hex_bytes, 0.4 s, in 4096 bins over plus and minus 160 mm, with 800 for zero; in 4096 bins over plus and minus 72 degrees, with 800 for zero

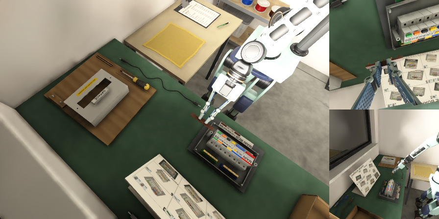R 202 587 245, -36 81 -46, 78 0 -62, 17. Base. Camera 755, 5 91 42, 100 -6 0

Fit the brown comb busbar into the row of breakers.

800800800800800800FFF6EAB37804
